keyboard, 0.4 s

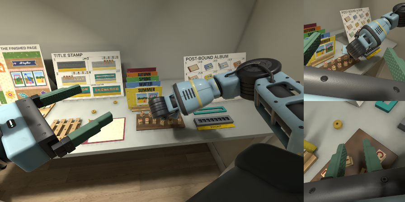R 114 450 469, 42 65 63, 83 1 -56, 29. L -130 166 193, 65 7 76, 75 9 -65, 110. Base. Camera 1327, 0 64 77, 100 0 0

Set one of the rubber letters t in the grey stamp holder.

R> a25 f3 s4 i1 q4
